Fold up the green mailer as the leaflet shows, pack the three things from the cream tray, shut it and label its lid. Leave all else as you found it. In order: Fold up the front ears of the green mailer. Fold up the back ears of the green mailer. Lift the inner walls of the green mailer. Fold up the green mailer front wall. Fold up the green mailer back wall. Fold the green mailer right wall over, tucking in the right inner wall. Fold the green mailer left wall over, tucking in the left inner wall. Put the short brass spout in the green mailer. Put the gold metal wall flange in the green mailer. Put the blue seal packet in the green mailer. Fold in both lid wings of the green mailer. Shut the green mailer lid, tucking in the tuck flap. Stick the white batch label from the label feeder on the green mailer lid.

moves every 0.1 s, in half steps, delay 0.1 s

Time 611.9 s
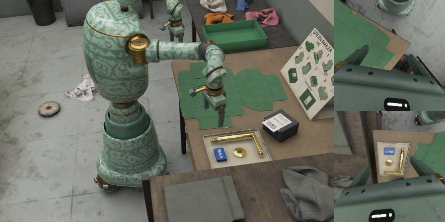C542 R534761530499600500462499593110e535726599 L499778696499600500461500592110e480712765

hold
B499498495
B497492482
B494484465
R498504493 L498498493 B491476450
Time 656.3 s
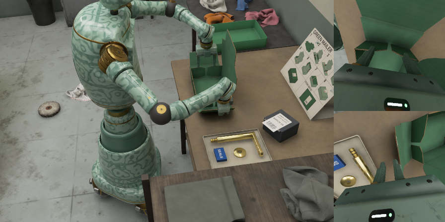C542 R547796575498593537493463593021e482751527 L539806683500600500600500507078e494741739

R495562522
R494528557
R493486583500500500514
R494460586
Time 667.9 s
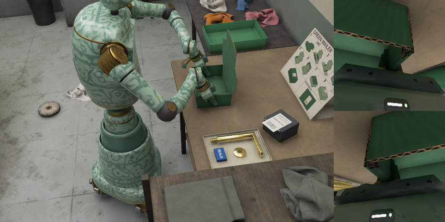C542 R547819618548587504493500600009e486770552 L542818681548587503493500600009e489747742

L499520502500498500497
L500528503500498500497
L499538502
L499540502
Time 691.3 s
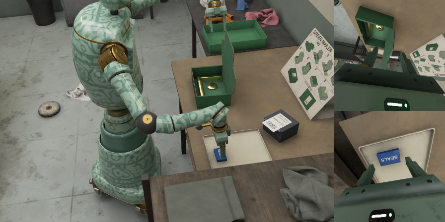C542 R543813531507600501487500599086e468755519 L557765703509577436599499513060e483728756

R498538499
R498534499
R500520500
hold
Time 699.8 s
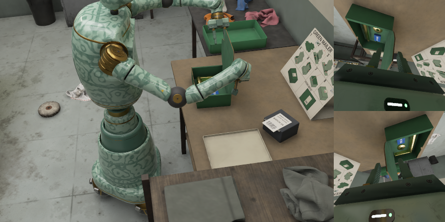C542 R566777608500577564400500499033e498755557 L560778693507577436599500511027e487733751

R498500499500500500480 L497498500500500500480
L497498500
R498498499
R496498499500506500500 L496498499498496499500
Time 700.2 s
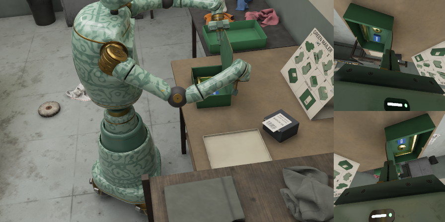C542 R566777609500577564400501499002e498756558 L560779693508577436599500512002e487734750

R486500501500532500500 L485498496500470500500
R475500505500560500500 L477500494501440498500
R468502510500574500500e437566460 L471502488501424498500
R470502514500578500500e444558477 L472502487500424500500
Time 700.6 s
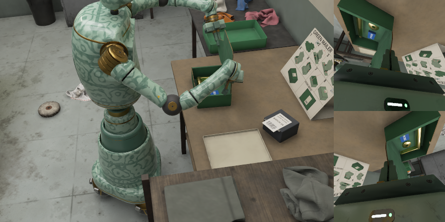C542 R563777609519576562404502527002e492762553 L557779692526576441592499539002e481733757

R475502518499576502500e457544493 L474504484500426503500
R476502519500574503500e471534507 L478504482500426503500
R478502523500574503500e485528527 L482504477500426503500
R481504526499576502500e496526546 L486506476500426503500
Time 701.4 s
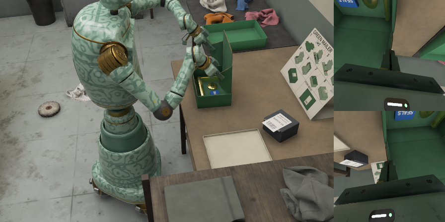C542 R553777618568573509487500599002e480780568 L548779681568573499501501600002e488734750

R474520515505542473500 L479524485500456472500
R466530503505522460500e456524456 L470532493502478460500
R458538494501504452500e454514412 L463540501504494451500
R459542490498498449500e455504408 L465544505508502450500
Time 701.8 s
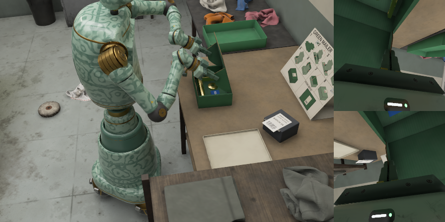C542 R548781621584555497506496600002e474784568 L543782678583555512483505598002e491742743

R465546489498496446500e457498420 L468548507511504446500
R469548490498496449500e461498444 L471548507511504449500
R474544491497496453500e467502467 L475544505510502454500e460574485
R478538492498498462500e476506485 L481540505508500460500e455576486
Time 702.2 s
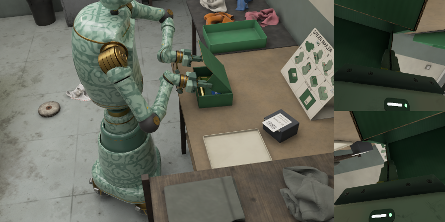C542 R541790620598519502499495600002e466784550 L536792678598520509490505599002e485755742

R487526494499500476500 L486526504505498475500e466552490
R494510498 L493510505503496490500e485522493
hold
R500500497
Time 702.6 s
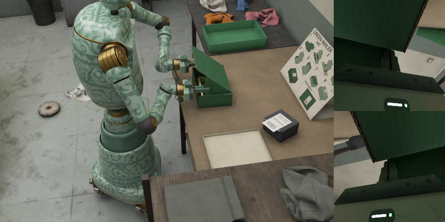C542 R538794619600504504497497600002e463785548 L534796678600505508492504600002e479764740

L501502506501496498518
hold
L500500503
hold
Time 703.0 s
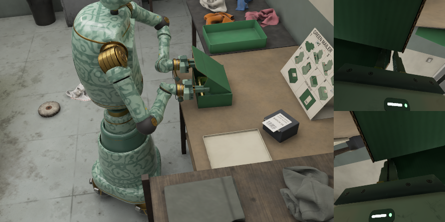C542 R538794619600504503497497600002e463785548 L533796679599504509491504599020e479765740

L496498499
L460498501504502501500
L422496506509508502510
L436490536519518511500e484456560
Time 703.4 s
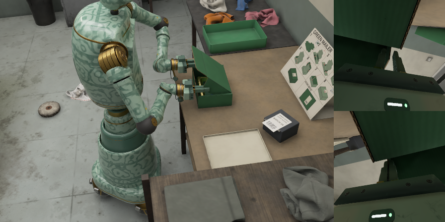C542 R538794619600504504497497600002e463785548 L528796679600505508492502600020e478766740

L481480570529528524540e496388596
L520468585540534536540e478348617
L535458573545540546525e442344613
L541444545548544548500e430364587
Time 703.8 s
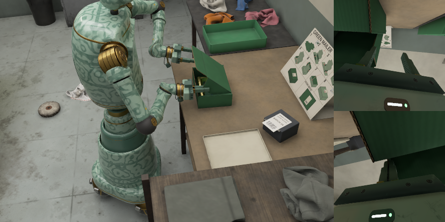C542 R538794619600504503497497600002e463785548 L526790694595529488519477596085e470740764

L541436516548546548500e449384551
L538434501545544546500
L535434495541542545500
L531438494539540543500
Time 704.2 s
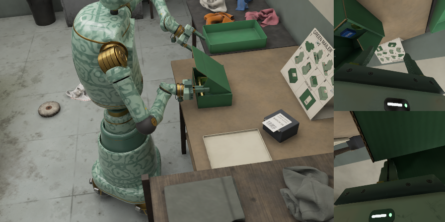C542 R538794619600504503497497600002e463785548 L534779696577559477552462576085e464722770

L524438478542542543500
L513438459545544546500
L502440432548546548500e584386396
L492446407550546549500e593406367
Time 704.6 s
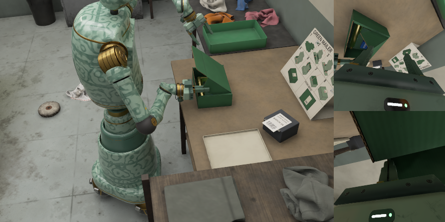C542 R538794619600504503497497600002e463785548 L538766691547586480583465544085e473699762

L487462388544542544500
L492482381533530533500
L497504388519520521500
L498520399511512515500
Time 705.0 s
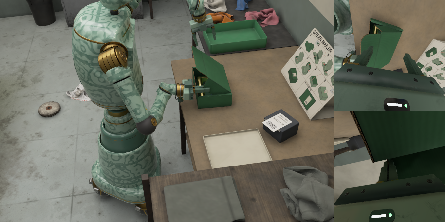C542 R538794619600504503497497600002e463785548 L537760669519598498598482511085e491684733

L488538427505506509500
L470556462502502507500
L466564487499500504500
L476564498499500504489e512524495
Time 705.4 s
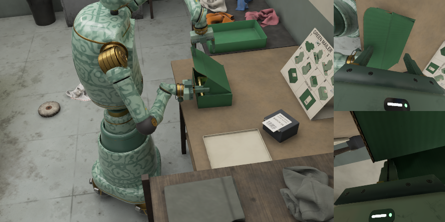C542 R538794619600503503497497600002e463785548 L533768656512599501599488506085e498686716

L493562499
L507558501500500500482
L516548503
L517536504
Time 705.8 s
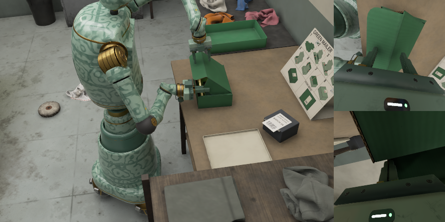C542 R538794619600504503497497600002e463785548 L532780655509600501599491506062e501692715

L512524505
L505514504500500500500
L500508503
L500506503
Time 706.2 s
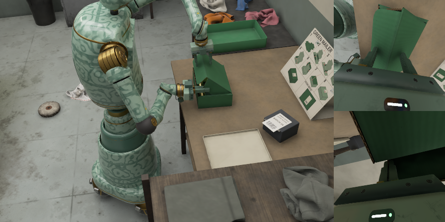C542 R538794619600503503497497600002e463785548 L533783655508600500599492506062e503696714

hold
hold
R500500500500500503518 L500504503500500500495
L499504502499500502500
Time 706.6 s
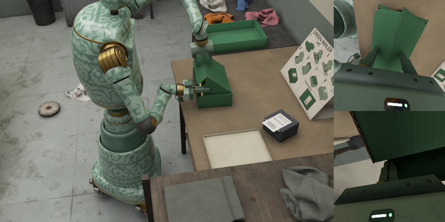C542 R538794619600504503497497600017e463785548 L533784655508600500600492506058e503696714

R493500499 L497502500500500503500
R454498493496498499500 L497502500500500503500
R419496482488494498500
R428496445470486496500e473464417
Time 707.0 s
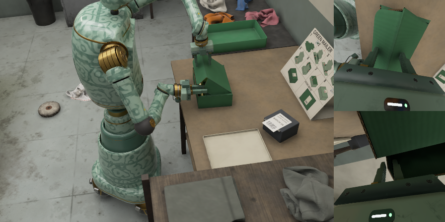C542 R530794617600504504496500600020e458785545 L532784655506600501600494506058e503696714

R468496411451480490510e495424384
R506498393441478487500e506398380
R529498397439478488500e508392397 L503502500500500497490
R553500411445480491500e513404425 L504510501501500480490
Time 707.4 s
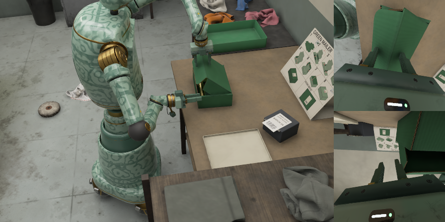C542 R527793601599501517484533593030e457772527 L532784655506600501600494506058e503696714

R573502425451482490500e517422452 L506516502502500463490
R583504434455482491500e520436470 L507522504504500451493
R587504437455482491500 L505524504504500449495e502496476
R587504437457484493500 L497530503503500453500e508512478
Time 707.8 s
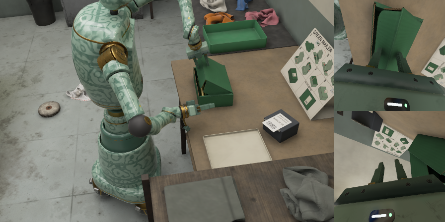C542 R542794585595502530475565572030e461755515 L533787655532595502595468505040e502693712

R585504438457484493500 L493534502502500457500e515534479
R584504440457484493500 L490538502502500463500e517554483
R584506440457484493500 L489540501502500470504e519570490
R585506438457484493500 L487538500501500477500e515574497
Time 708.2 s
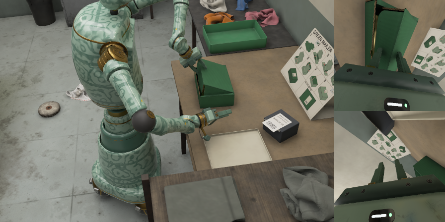C542 R560795573591507540473585545030e465747514 L530794655557582503582443505042e505699708

R584508440457484493500 L487536500500500487521e510566503
R585504438455484491500 L484528500499500510500e503536515
R582506439455484491500 L477522502499500533506e498506524
R584504437455484491500 L476522501497500544500
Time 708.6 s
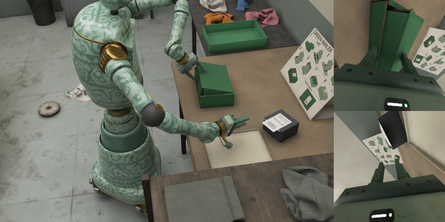C542 R578797560587516547476596513030e474743517 L527801655558581503581442505072e507711708

R577504442458484494500 L479524501497500541500
R549500463473490495500 L484524500497500531500
R519498487 L490522499499500523500
L493518499500500516500
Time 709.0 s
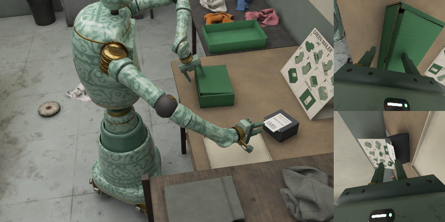C542 R591798550583524551480597487030e487741528 L524806655534594502594466505072e506712713

L496514499498500514500
L497510500
hold
hold
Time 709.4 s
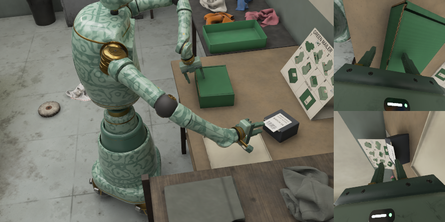C542 R591798550583524550480597487030e487741528 L523808655528596501596472505072e506714714

hold
R512512507501514493496 L506466508499500502500
R523522514502528486500 L516434516497500503460
R527526517502530486500 L534432531491502508460
R527522515502526488500 L551452542481502513460
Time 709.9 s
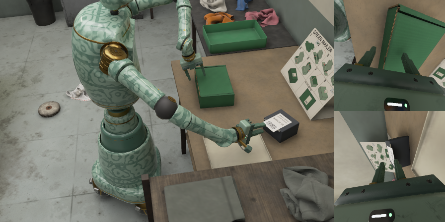C542 R594800552588519543483598490026e487746529 L525801656527596500596473506063e505709717

R530516517502518491500 L563466550476502516467
R530508520 L569472552476504516500
R529504519 L569472552476504516500
R528502516 L567472551475504518500
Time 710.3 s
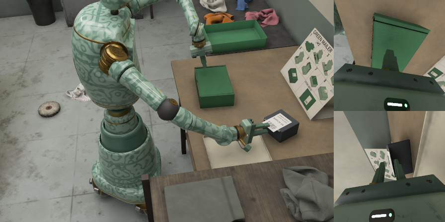C542 R600804555594513531488599493026e489754537 L537793666516598486599484507000e500710733

R519500511 L566472552473504517500
L561474548474504515500
L538482532484504510500
hold
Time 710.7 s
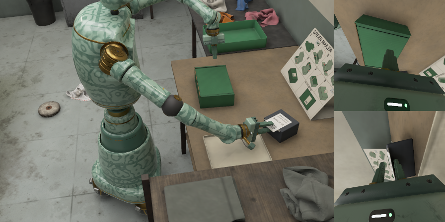C542 R604804557594514531488599493026e493755544 L551788677504595468600498507000e497716740

hold
R497500500500500500474 L498498499
hold
hold
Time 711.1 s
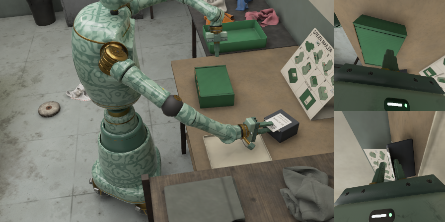C542 R604804557594513531488599493024e493755544 L553787678502594465600500505000e497717740

hold
hold
hold
R490488494
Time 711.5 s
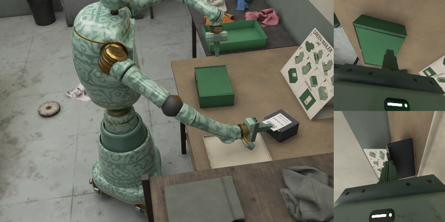C542 R603804557594514531488599493000e493755544 L553787678502594466600500505000e497717740

R480474486
R471454481499500502500
R469440484497500503500
R463434495497502503500
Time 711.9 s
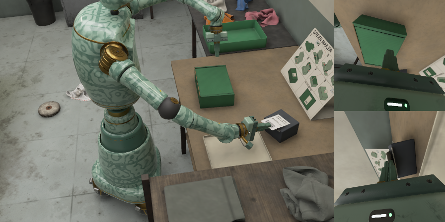C542 R600800555594514530488599492000e488751535 L553787678502594466600500505000e497717740

R460440511497502503500
R456458534499504502500
R457478555500506500500
R455492572500508500500
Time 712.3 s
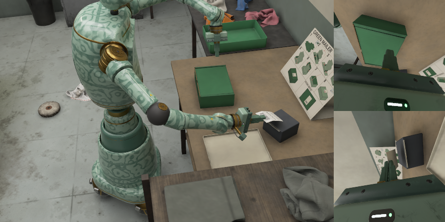C542 R592788556595516528485599491000e478747522 L553787678502594466600500505000e497717740

R452500582500512500500
R445504587499514502500
R443506590499514502500
R446504590500512500500
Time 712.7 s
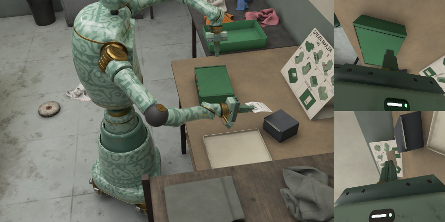C542 R582787573597517520485599492000e477747521 L553787678502594466600500505000e497717740

R447504591500512500500e517534535
R449504590500514500500e521540544
R446504593498514499500e519550552
R447502591500514497500e514558561
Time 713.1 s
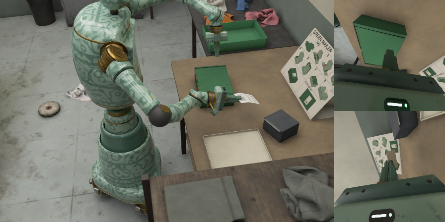C542 R571788591598517511483598494000e481754528 L553787678502594466600500505000e497717740

R446502590501514498500e511560569
R444502592500514500500
R444502592500512500500
R446500590498512499500
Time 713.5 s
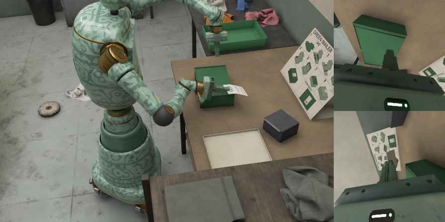C542 R560789611599517501483598496000e483767542 L553787678502594466600500505000e497717740

R447502589498514499500
R446502590501514498500e484552607
R444502592501514498500e480542608
R443502590500512500500
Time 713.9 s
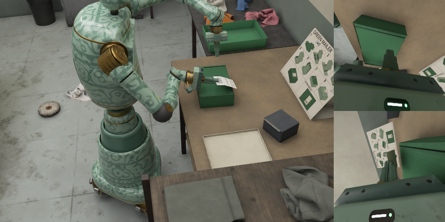C542 R549789629598517492483598497000e480779563 L553787678502594466600500505000e497717740

R444502589500512500500
R458500566500510500500
R479498532
R496500505
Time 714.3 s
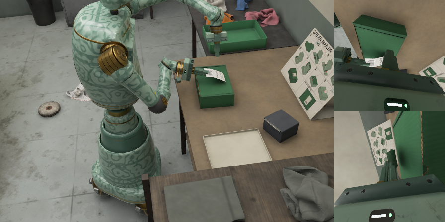C542 R538790647597517483482598499000e474785584 L553787678502594466600500505000e497717740

hold
hold
hold
R496518499 L503506453
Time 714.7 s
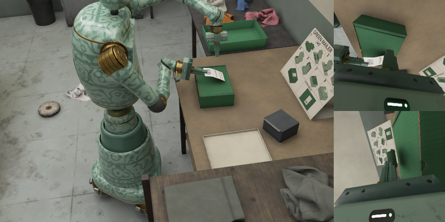C542 R537790647597517482482598499000e474786585 L553787678502594466600500505000e497717740

R492536494 L507514407e534500434
R492540494 L508518381
R495530496 L507518389
R494524501 L504532407
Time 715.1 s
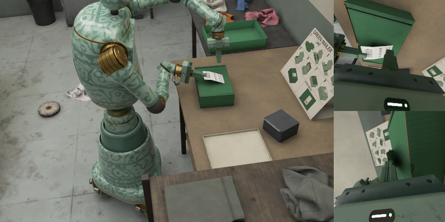C542 R537795646597517483482598499000e472787585 L554790663502594466600500505000e502718729

R494522501 L502546432
R497516500 L502556463
L500556487
L500548500
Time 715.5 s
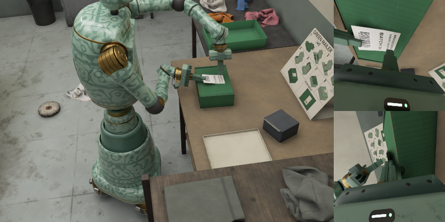C542 R536800646597517483482598499000e471787585 L555798648502594466600500505000e506724716

R499498502500500500514 L500536500e499516492
R498496499 L500518500
R498494499 L498514499
R498496499
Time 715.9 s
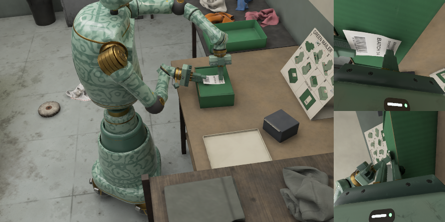C542 R536800647597517483483598499014e471787585 L555804648502594465600500505000e506727714

hold
hold
hold
hold
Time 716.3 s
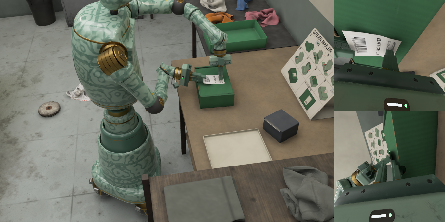C542 R535799647597517483483598499014e471787585 L555804648502594465600500505000e506727714

hold
hold
hold
R503500500
